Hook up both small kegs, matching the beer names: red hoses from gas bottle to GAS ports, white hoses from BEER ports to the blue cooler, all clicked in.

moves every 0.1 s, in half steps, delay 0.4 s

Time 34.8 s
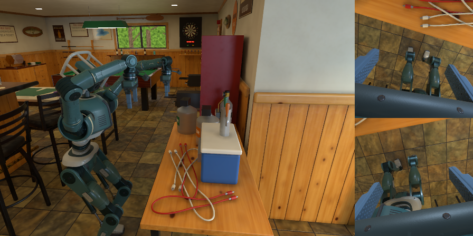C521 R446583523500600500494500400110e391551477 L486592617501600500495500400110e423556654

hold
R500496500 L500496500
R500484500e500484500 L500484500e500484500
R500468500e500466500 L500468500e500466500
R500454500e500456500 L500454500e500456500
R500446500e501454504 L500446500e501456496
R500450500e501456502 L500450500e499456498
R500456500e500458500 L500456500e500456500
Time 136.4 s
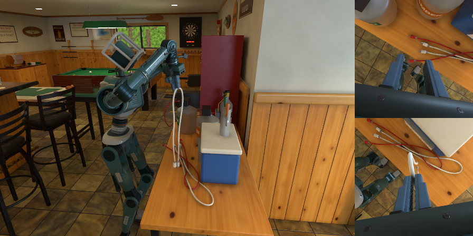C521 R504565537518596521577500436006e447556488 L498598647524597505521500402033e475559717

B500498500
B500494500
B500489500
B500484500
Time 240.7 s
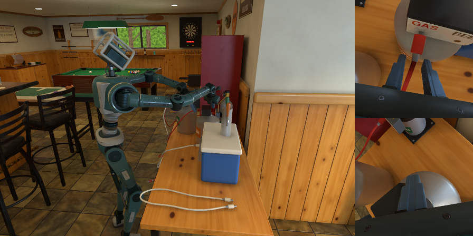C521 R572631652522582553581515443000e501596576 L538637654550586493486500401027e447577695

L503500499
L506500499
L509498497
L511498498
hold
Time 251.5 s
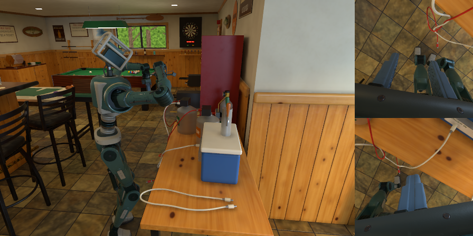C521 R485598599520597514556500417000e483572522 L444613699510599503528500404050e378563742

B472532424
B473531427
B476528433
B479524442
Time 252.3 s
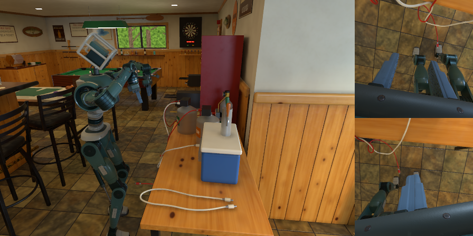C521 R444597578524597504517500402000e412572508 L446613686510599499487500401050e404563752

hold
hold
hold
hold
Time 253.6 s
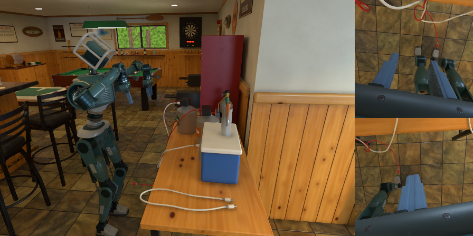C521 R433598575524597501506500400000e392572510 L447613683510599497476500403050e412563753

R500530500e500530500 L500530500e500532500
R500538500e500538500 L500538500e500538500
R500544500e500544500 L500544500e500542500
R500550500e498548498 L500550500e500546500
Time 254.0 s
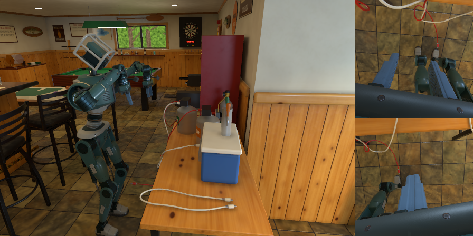C521 R433600575524597501506500400000e392574510 L447615683510599497476500403050e412565753

R500554500e498548498 L500554500e500548500
R500550500e498548498 L500550500e500548500
R500548500e500548500 L500548500e500548500
R500544500e500546500 L500544500e500546500
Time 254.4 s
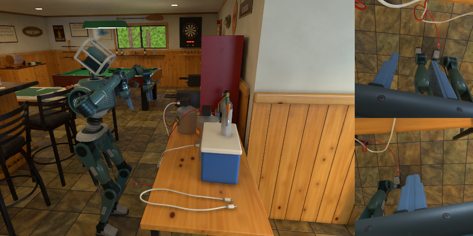C521 R433609575524597501506500400000e392581510 L447624683510599498476500403050e412572753

R500544500e500544500 L500544500e500544500
R500542500e500544500 L500542500e500544500
R500544500e500546500 L500544500e500544500
R500546500e500546500 L500546500e500546500
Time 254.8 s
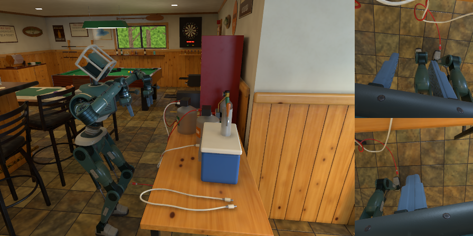C521 R433620575524597501506500400000e392592510 L447635683510599498476500403050e412582753

R500546500e500546500 L500546500e500546500
R500546500e500546500 L500546500e500546500
R500544500e500544500 L500544500e500544500
R500542500e500542500 L500542500e500542500
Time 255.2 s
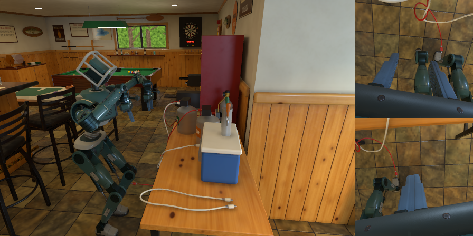C521 R433628575524597501506500400000e392601510 L447643683510599498476500403050e412592753

R500544500e500542500 L500542500e500542500
R500542500e500542500 L500542500e500544500
R500544500e500544500 L500544500e500544500
R500542500e500544500 L500542500e500544500
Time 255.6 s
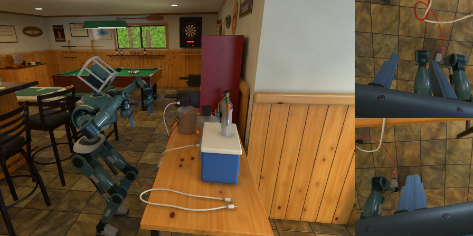C521 R433639575524597501506500400000e392611510 L447654683510599497476500403050e412602753

R500542500e500544500 L500542500e500544500
R500544500e500544500 L500544500e500544500
R500544500e500544500 L500546500e500544500
R500544500e500544500 L500544500e500544500
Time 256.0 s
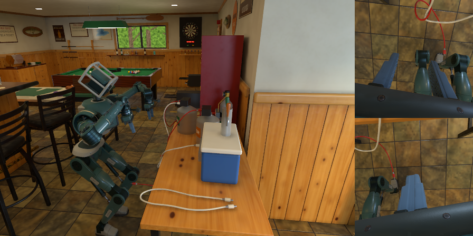C521 R433648575524597501506500400000e392620510 L447663683510599497476500403050e412611753

R500544500e500544500 L500544500e500544500
R500542500e500544500 L500542500e500544500
R500546500e500546500 L500546500e500544500
R500544500e500544500 L500544500e500544500
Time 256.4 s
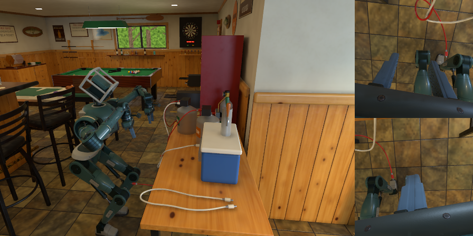C521 R433657575524597501506500400000e392629510 L447672683510599497476500403050e412620753

R500542500e500544500 L500542500e500544500
R500544500e500544500 L500544500e500544500
R500544500e500544500 L500544500e500544500
R500540500e500542500 L500538500e500542500
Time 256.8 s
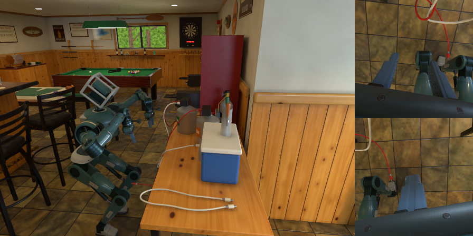C521 R433665575524597501506500400000e392639510 L447681683510599497476500403050e412630753

R500530500e502538502 L500530500e500538500
R500522500e502528502 L500522500e500528500
R500514500e500516500 L500516500e500518500
R500508500
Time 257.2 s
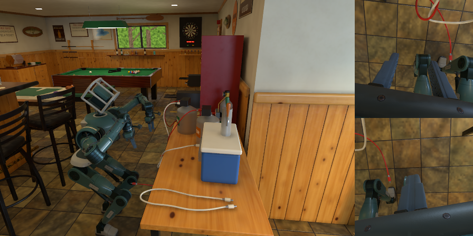C521 R433675575524597501506500400000e392648510 L447690683510599497476500403050e412639753

hold
hold
hold
L474526490502480512500
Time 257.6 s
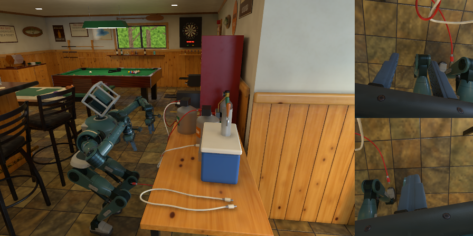C521 R433680575524597501506500400000e392654510 L447695683510599497476500403050e412645753

L448550481504460526500
L436562477503450532500
L438560477499450532500
L442558477497450532500
L450558475495448532500e510518498
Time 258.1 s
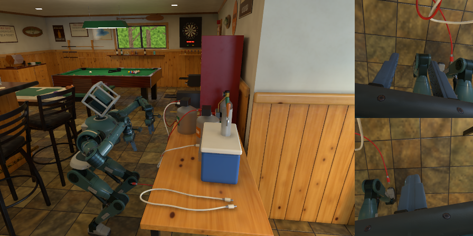C521 R433680575524597501506500400000e392654510 L445697682507600498481500402050e413645752

L456558475490448530500
L462558475488450526500
L468558475486450524500
L474558472484448524500
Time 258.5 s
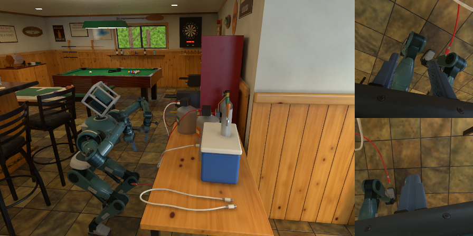C521 R433680575524597501506500400000e392654510 L432710677484599497518500402050e418648750

L480556474480448522500
L486556474478448520500
L492556474478448518500
L500556476478448514500
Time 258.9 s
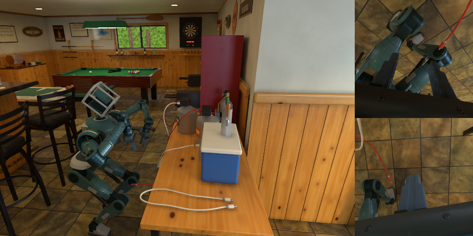C521 R433680575524597501506500400000e392654510 L424722671468593481553500415050e418654751

L510556480476446512500
L520558482476446510500e466542517
L532558483476446506500e474540512
L538554485478450504500e484536506
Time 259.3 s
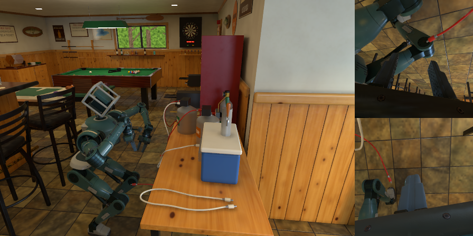C521 R433680575524597501506500400000e392654510 L421734666466583455581500441050e413664756

L528532492486468502500e494520502
L512512498e500504500
Le500500500
L500500500500500498500
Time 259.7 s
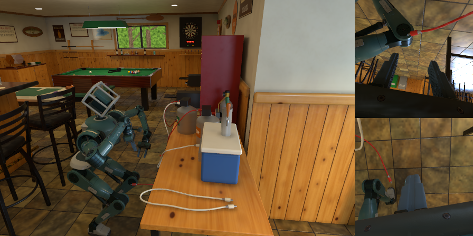C521 R433680575524597501506500400000e392655510 L424747662483571431597501477050e407672760

hold
hold
hold
hold
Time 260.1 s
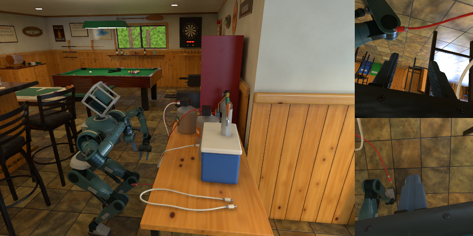C521 R433680575524597501506500400000e392654510 L428751661492566425600501490050e406675760

hold
L502502498
hold
L500500500
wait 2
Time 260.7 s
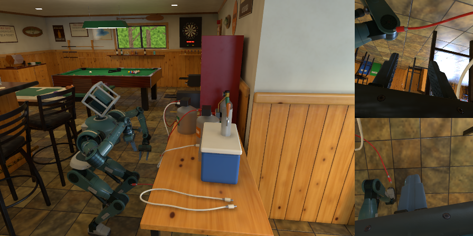C521 R433680575524597501506500400000e392654510 L428751661493566425600500491050e406675760

L500490496512528496492
L502482492524558492500
L506476492530570488500
L506476494530570486500
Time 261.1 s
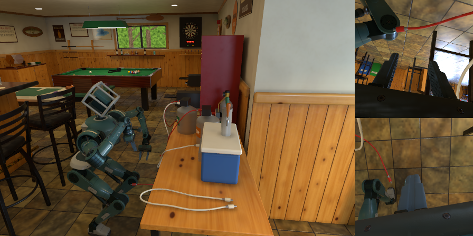C521 R433680575524597501506500400000e392654510 L428751661493566425600500491050e406675760

L506476494526570480500e577466439
L510476494522570478500e569460437
L512474494520570476500
L514474494518570472500
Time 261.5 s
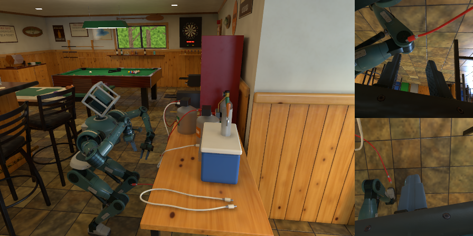C521 R433680575524597501506500400000e392654510 L429747659472578444588498453042e416672754

L516474492512570470500
L516474490508568470500
L516476488504568470500e523466458
L516478486499570468500e517468462
